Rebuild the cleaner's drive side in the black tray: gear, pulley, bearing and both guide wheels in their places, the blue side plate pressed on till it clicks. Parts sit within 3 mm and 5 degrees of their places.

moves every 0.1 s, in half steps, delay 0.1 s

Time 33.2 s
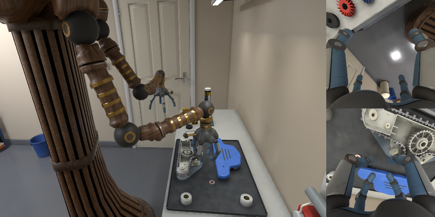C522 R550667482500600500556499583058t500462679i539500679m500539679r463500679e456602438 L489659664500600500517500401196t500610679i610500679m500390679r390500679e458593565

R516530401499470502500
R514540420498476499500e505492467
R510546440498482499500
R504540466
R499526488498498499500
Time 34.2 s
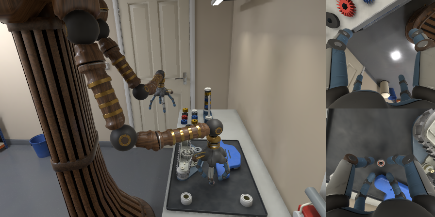C522 R554681460500600500535500594057t500462679i538500679m500538679r462500679e454601430 L489659664500600500517500401196t500610679i610500679m500390679r390500679e458593565

R497516501t500505500i495500500m500495500r504500500
R499528502t500505500i495500500r504500500
R497534501t500505500i495500500m500495500r504500500
R497528501t500505500i495500500m500495500r504500500
R498518499t500505500i495500500m500495500r504500500
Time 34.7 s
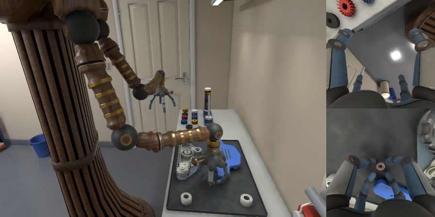C522 R554688460500600500535500594045t500468679i533500679m500533679r467500679e455601430 L489659664500600500517500401196t500610679i610500679m500390679r390500679e458593565

R498508499t500505500i495500500m500495500r505500500
Rt500505500i495500500m500495500r505500500
Rt500505500i495500500m500495500r505500500
R498502499t500505500i494500500m500495500r505500500
Rt500505500i494500499m500495500r505500500
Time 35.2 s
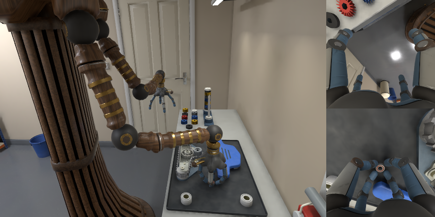C522 R554689460500600500534500594028t500477679i527499680m500525679r474500679e455601431 L489659664500600500517500401196t500610679i610500679m500390679r390500679e458593565

Rt500505500i493501499m500495500r505500500
Rt500501500i494501500m500499500r505500500
Ri495500500r502500500
Rt500504498i497500498m499494498r504500498
R499502497t500508496i493500495m499490495r508500495
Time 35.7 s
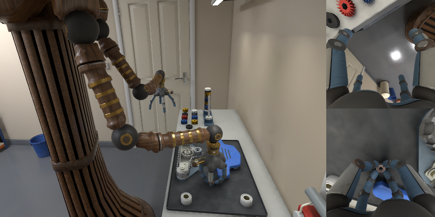C522 R554689460500600500534500594025t500479680i521500680m501523680r478500680e455601431 L489659664500600500517500401196t500610679i610500679m500390679r390500679e458593565

R499494497t500508496i491500495m500489495r510500495
R497484496
R496466498i492500496r508500496
R497448501
R497432505500506500500
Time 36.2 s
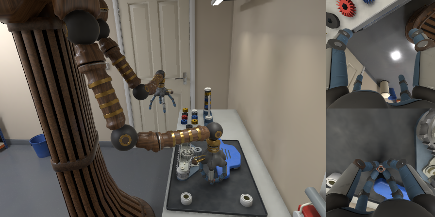C522 R554684460500600500535500594022t500480679i521500678m501522679r479500679e454601431 L489659664500600500517500401196t500610679i610500679m500390679r390500679e458593565

R495426515500514500500
R490438538500520500500e510498503
R485456564499524502500
R482476585499528502500
R480492597502530501500
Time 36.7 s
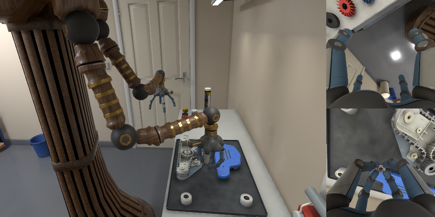C522 R552668473500600500553500585022t500480679i521500678m501522679r479500679e454602434 L489659664500600500517500401196t500610679i610500679m500390679r390500679e458593565

R480502602502530501500
R481506600500530500500
R481506600501530498500
R480506597501530498500e531492522
R482504585503522499500
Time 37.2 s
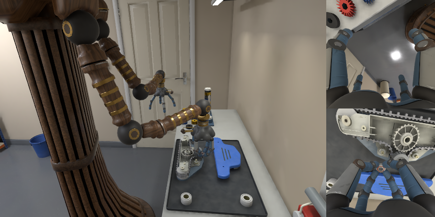C522 R547669499500600499573500568022t500480679i521500678m501522679r479500679e459601442 L489659665500600500517500401196t500610679i610500679m500390679r390500679e458593565

R485502571503514499500
R489502548
R489504530502502501500i493498497m503489495r509501496
R491504513
hold
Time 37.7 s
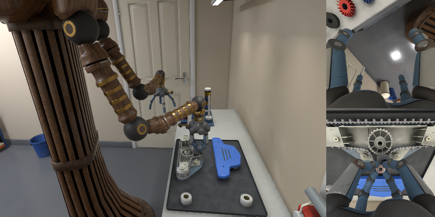C522 R545670514501600499580500560023t500481679i520500678m498523679r478500679e465600446 L489659664500600500517500401196t500610679i610500679m500390679r390500679e458593565

hold
R490508502504498509500
R487514503508498515500m505489494
R490522502
R490530502
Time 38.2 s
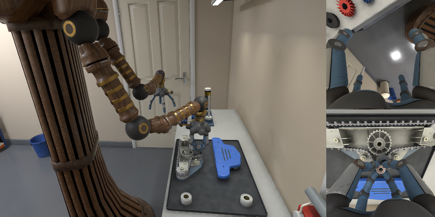C522 R544670514495600502580503560023t500481678i520500678m498523679r478500679e467599446 L489659664500600500517500401196t500610679i610500679m500390679r390500679e458593565

R490538502i492500496m502488495
R490544502
R492544503
R496536503t500506498i496501498m505489495r506500497
hold
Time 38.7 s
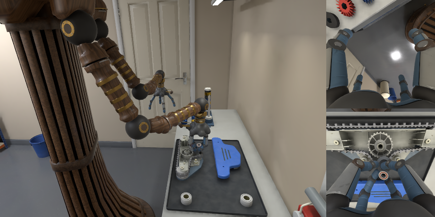C522 R543672514493600502580504560026t500479679i515498675m491524679r485500676e468598446 L488659664500600500517500401196t500610679i610500679m500390679r390500679e458593565

hold
hold
R497526501
R497520501
R496508498
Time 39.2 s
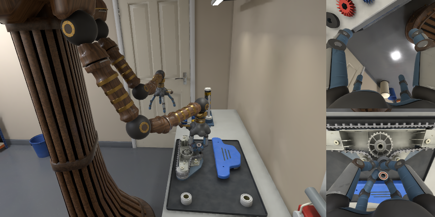C522 R543672514493600502580505560026t500478679i514498675m491524679r484500676e468598446 L489659664500600500517500401196t500610679i610500679m500390679r390500679e458593565

R496496496
R488484496
R483472498500498496500
R484468496497498492500t500502499i496501498m506490496r502500499
R488470496496500489500i498501499m504494498r501500500
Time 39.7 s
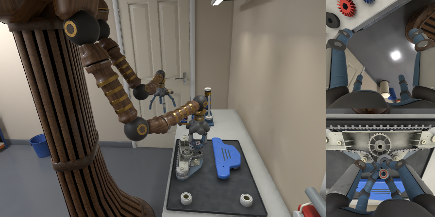C522 R542667514495600502579502561012t500486676i516500676m498517677r485500675e465600446 L489659665500600500517500401196t500610679i610500679m500390679r390500679e458593565

R493476496497500492500i497501498m502496498r501500499
R499484497r501500499e510496494
Rt500501500
Rr501500500
Rm500499500
